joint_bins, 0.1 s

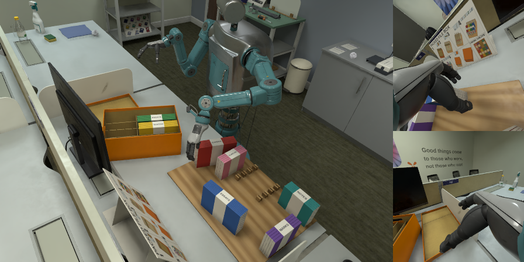R joints 27 6 -1 143 1 -101 61, 495 -222 1062, 56 45 -70, 72 -69 12, 96, tips 15 -12 123, 21 106 124, 4 106 125. L joints 113 69 -116 96 55 -70 76, 539 494 964, -5 8 -100, -76 -65 -1, 64, tips 15 -7 124, 21 -86 125, 4 -86 126. Torso joints 294. Base. Camera 995 1278 1862, -38 -66 -65, -89 45 7

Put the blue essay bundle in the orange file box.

128 128 128 127 128 128 128 255 128 128 128 128 128 128 128 128 128 126 132 129 115 130 136 101 171 128 128 128 128 128 128 128 128 128 128 128 128 128
